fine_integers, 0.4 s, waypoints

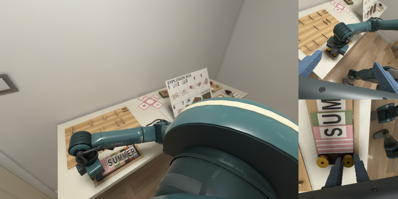R 387 -109 37, -1 1 -100, -99 14 1, 24. L 345 49 337, 4 -79 -61, -98 -15 14, 110. Base. Camera 83 -70 570, 50 -65 -57, -79 -61 0
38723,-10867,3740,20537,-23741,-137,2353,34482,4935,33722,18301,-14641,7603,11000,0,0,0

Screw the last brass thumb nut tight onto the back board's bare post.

38854,-10931,3742,20641,-23646,1,3854,34505,4938,33738,18303,-14639,7599,11000,18,-18,4
